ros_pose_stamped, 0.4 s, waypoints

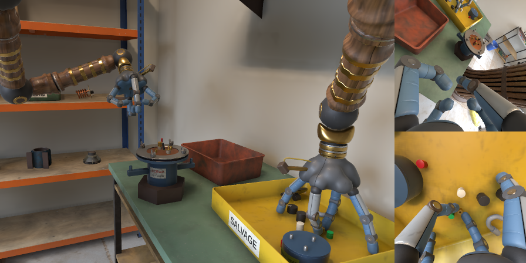R 674 -385 22, 0 0 -100, 99 12 0, 14, tips 0 -17 178, 116 0 177, 0 16 178, -116 0 177. L 499 290 219, -11 -76 -65, -9 -64 76, 14, tips 0 0 178, 34 0 132, 0 -34 132, -34 0 132. Base. Camera 16 -762 401, 57 79 -22, 82 -58 4
right_pose: {position: {x: 0.6736, y: -0.3854, z: 0.0218}, orientation: {x: -0.662, y: -0.749, z: 0.000, w: 0.001}}
right_gripper: {position: 0.0137}
right_thumb: {thumb_x: 0.0000, thumb_y: -0.0169, thumb_z: 0.1778}
right_index: {index_x: 0.1156, index_y: -0.0003, index_z: 0.1769}
right_middle: {middle_x: 0.0003, middle_y: 0.0164, middle_z: 0.1778}
right_ring: {ring_x: -0.1156, ring_y: -0.0004, ring_z: 0.1772}
left_pose: {position: {x: 0.4989, y: 0.2898, z: 0.2190}, orientation: {x: 0.905, y: -0.066, z: -0.029, w: 0.419}}
left_gripper: {position: 0.0145}
left_thumb: {thumb_x: 0.0000, thumb_y: 0.0000, thumb_z: 0.1785}
left_index: {index_x: 0.0341, index_y: -0.0002, index_z: 0.1323}
left_middle: {middle_x: 0.0000, middle_y: -0.0341, middle_z: 0.1318}
left_ring: {ring_x: -0.0340, ring_y: -0.0001, ring_z: 0.1323}
base: {forward: 0.0000, left: 0.0000, turn_left: 0.000}

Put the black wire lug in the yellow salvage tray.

right_pose: {position: {x: 0.6738, y: -0.3858, z: 0.0806}, orientation: {x: -0.662, y: -0.749, z: 0.000, w: 0.001}}
right_gripper: {position: 0.0205}
right_thumb: {thumb_x: 0.0000, thumb_y: -0.0202, thumb_z: 0.1791}
right_index: {index_x: 0.1371, index_y: -0.0003, index_z: 0.1642}
right_middle: {middle_x: 0.0003, middle_y: 0.0205, middle_z: 0.1782}
right_ring: {ring_x: -0.1401, ring_y: -0.0004, ring_z: 0.1625}
left_pose: {position: {x: 0.4988, y: 0.2896, z: 0.2192}, orientation: {x: 0.903, y: -0.067, z: -0.035, w: 0.424}}
left_gripper: {position: 0.0134}
left_thumb: {thumb_x: 0.0000, thumb_y: -0.0008, thumb_z: 0.1784}
left_index: {index_x: 0.0342, index_y: -0.0002, index_z: 0.1323}
left_middle: {middle_x: 0.0001, middle_y: -0.0340, middle_z: 0.1316}
left_ring: {ring_x: -0.0339, ring_y: -0.0003, ring_z: 0.1326}
base: {forward: -0.0006, left: 0.0004, turn_left: 0.001}
